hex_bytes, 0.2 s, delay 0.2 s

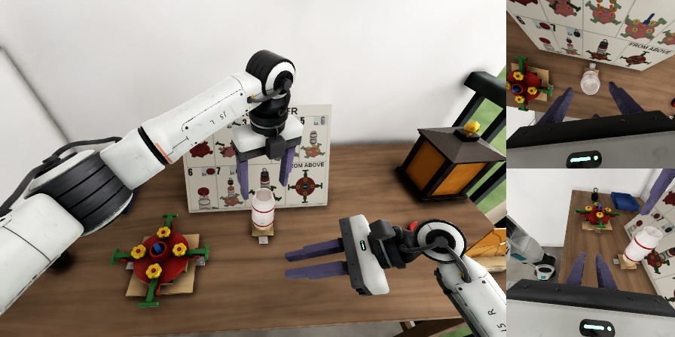R 82 483 207, -81 58 8, 10 0 99, 26. L 26 403 358, 0 100 0, 92 0 40, 89. Base. Head -4 44. Camera 1339, 0 69 72, 100 0 0

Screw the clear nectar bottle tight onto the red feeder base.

79B8437967FB7AB7F8C437EA7F588E80080080062C800800800800800
